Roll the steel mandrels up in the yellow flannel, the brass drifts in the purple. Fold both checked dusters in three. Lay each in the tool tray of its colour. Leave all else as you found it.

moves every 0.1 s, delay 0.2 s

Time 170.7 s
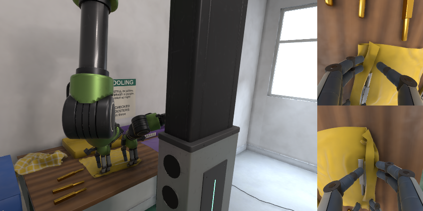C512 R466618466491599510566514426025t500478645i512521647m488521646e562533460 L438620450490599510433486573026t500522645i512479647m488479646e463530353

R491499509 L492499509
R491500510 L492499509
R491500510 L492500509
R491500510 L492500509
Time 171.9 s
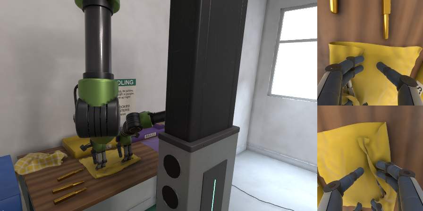C512 R458618475491599510566513426025t500478645i512521646m488521646e555535457 L430620458491599510434486573026t500522645i512479647m488479646e465533362

R496502504 L496499504
Rm500501501
Ri500501501
Rm500502501
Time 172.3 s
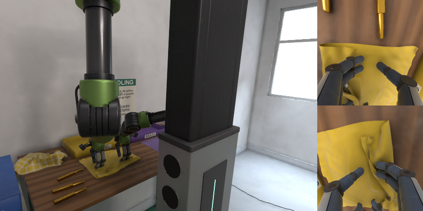C512 R456618477491599510566513426025t500478645i512520646m488520646e553535457 L428620460490599510434486573026t500522645i512479647m488479646e465533364

hold
Rm500502501
hold
R501498501499500500500 L500498500499500499500
R501493503497500498500i500501501 L499495500498500498500
R502488506496500496500m500502501 L497490499496500497500
R505485509495499495500m500501500 L496486497495500496500
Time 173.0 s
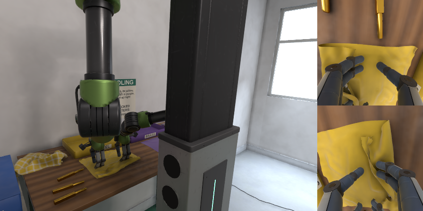C512 R456618477491599509566513426026t500478645i512521647m488521647e553535457 L428619460491599510433487573026t500522645i512479647m488479646e465533365

R512485512495499494500i500499500m500499500 L497484493494501495500
R520488516495500495500 L499485487494501494500
R527491519496500496500 L501487481495500495500
R531495521497500497500 L503490477
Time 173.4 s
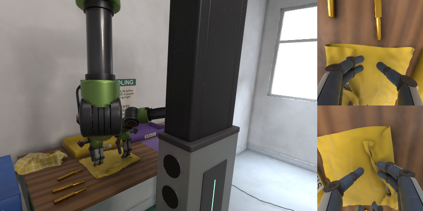C512 R458614480497600504567505426026t500478645i512522647m488522647e554535456 L427615459495600505433494574026t500522645i512479647m488479646e466533365

R530496519 L503493477498500498500
R526498515 L503496480
R519499510 L502498486499500499500
R511500506
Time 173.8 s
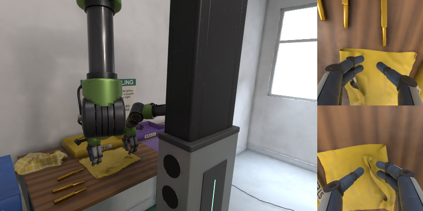C512 R467612486500600500567500426026t500478645i512521647m488521647e560534452 L427612452499600501433499574026t500522645i512479647m488479646e469532360

hold
hold
hold
L501499499
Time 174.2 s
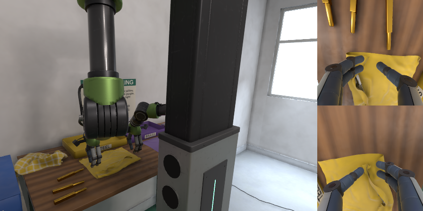C512 R471612488500600500567500426026t500478645i512521647m488521647e562533451 L428612449500600500433500574026t500522645i512479647m488479646e469532359

L502499499
R502500495 L507499496
R503500490500499500500 L513500493
R505502484500497500500 L521502489
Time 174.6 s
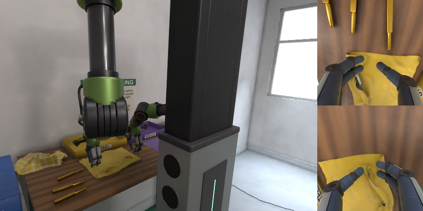C512 R471612488500600500567500426026t500478645i512521647m488521647e562533451 L428612449500600500433500574026t500522645i512479647m488479646e469532359

R505504480500496500500 L527503487
R506506478500495500500 L530505485
R505508479500495500500 L529507486
R504511482500495500500 L525510488
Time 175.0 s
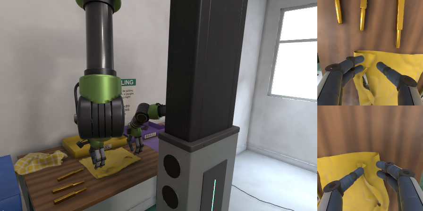C512 R472613482500600500570500428026t500478645i512521647m488521647e565533452 L435613446500600500433500574026t500522645i512479647m488479646e468530353

R502512486499495500500 L520512491
R501512491 L515513494
R501509494499497500500 L510511496
R500506497 L506508498
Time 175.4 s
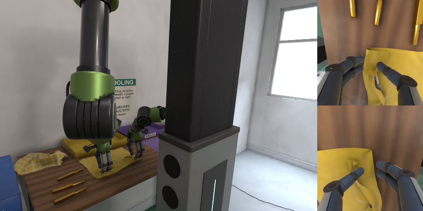C512 R473617477500600500573500432026t500478645i512521647m488521647e566532454 L442616442500600500433500574026t500522645i512479647m488479646e464529349

R501503498
hold
L501500499
hold
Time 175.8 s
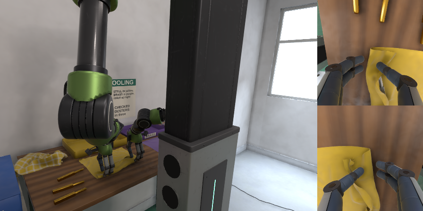C512 R473619477500600500574500433026t500478645i512521647m488521647e566532454 L444618442500600500433500574026t500522645i512479647m488479646e463529349

hold
R499502499 L500502500
R498504499 L500505501
R497507499 L500507502
R497507499 L500508502
R498508498 L501508502
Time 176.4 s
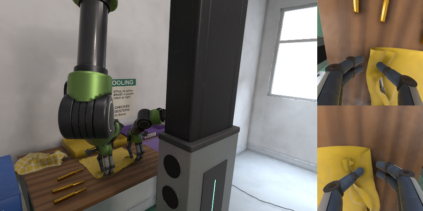C512 R473619476500600500574500433026t500478645i512521647m488521647e565533454 L444619442500600500433500574026t500522645i512479647m488479646e463529350

R498507498 L501507502
L501505502
R499503499
L500501500
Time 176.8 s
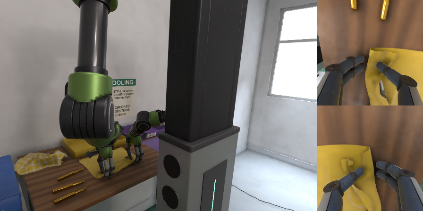C512 R472622476500600500574499433026t500478645i512521647m488521647e564533454 L444622442500600500433500574026t500522645i512479647m488479646e463530352

hold
hold
R500500500t500504500i500494499m500494499 L500500500t500496500i500506500m500505500
R499500501
Rt500504500i500494500m500494500 L499500501t500496500i500506500m500505500
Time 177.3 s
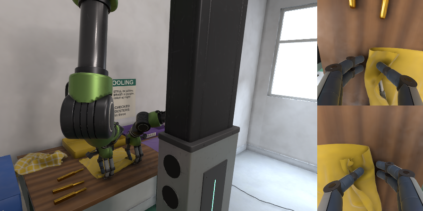C512 R472622476500600500574500433025t500478645i512521647m488521647e563533454 L444622443500600500433500574026t500522645i512479647m488479646e463530352

R499500501t500505500i500495500m500495500 L499500501t500496500i500506499m500505500
R499500501i500495500m500495500 L499500501t500496500i500506499m500505500
R499500501t500504500i500495500m500495500 L499500501t500496500i500505500m500505500
R499500501t500505500i500495500m500495500 L499500501t500496500i500505500m500505500
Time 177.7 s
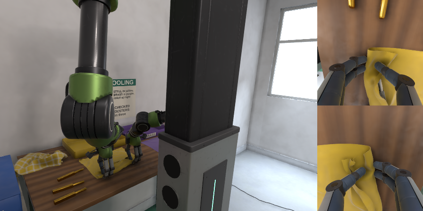C512 R471622476500600500574500433013t500484645i512514647m488514647e563533454 L443622443500600500433500574014t500517645i512486647m488485647e463530352

R499500501i500495500m500495500 L499500501t500496500i500504500m500505500
Rt500505500i500495500m500495500 Lt500496500i500505500m500505500
R500500501t500505500i500495500m500495500 Lt500496500i500505500m500505500
Rt500505500i500495500m500494500 L500500500t500495500i500505500m500506500
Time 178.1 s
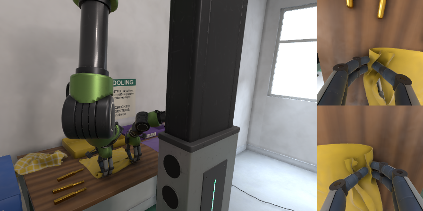C512 R471622477500600500574500433002t500489645i512508647m488508647e562533454 L443622443500600500433500574004t500513645i512492647m488490647e463530353

Rt500505500i500494500m500494500 Lt500495500i500506500m500506499
Rt500506500m500494499 Lt500495500m500507499
Rt500507497i500494497m500493497 Lt500497500
Rt500517491i500485492m500484492 Lt500489495i500509496m500510496
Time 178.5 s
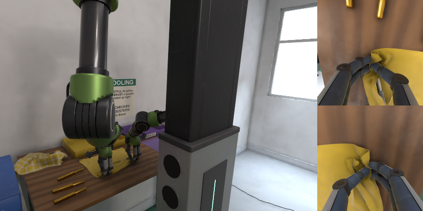C512 R471622477500600500574500433000t500492646i512505648m488505648e562533454 L443622444500600500433500574000t500509646i512496648m488494648e463530353

Rt500526485i500478488m500477488 L500501500t500480489i500517491m500517491
R500501500t500527484i500478488m500476487 Lt500473484i500523487m500522488
Ri500478488
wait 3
R503500498500501500500 L501500499
R505499495500502500500 L502499498
R509499492500503500500 L504498496
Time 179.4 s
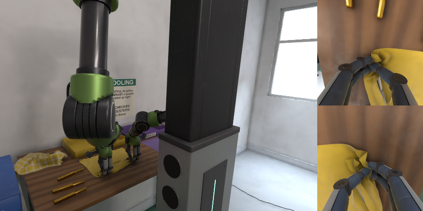C512 R471622477500600500574500433000t500493646i512503647m488504648e562533454 L443622444500600500433500574000t500508646i512497648m488497647e463530353

R512498489500504500500 L505498494
R515498487500505500500 L506498493
R516498486500505500500 L507498493
R515499487500505500500 L506499494
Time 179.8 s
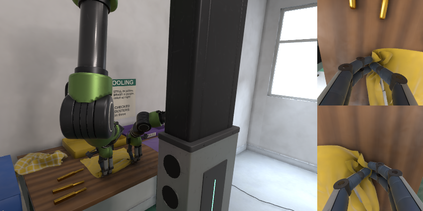C512 R474622474500600500571500430000t500493646i512503647m488504648e565533455 L444622442500600500433500574000t500508646i512497648m488497647e463530351

R512500489500505500500 L506499495
R510500491 L504500495
R508500493500503500500 L504500496
hold
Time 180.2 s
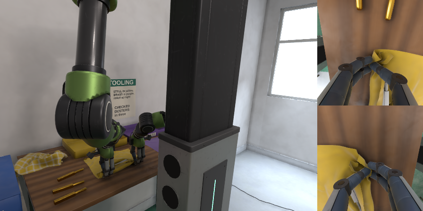C512 R478621470500600500568500426000t500493646i512503647m488504648e569532457 L446621440500600500433500574000t500508646i512497648m488497647e462529349

hold
hold
hold
hold
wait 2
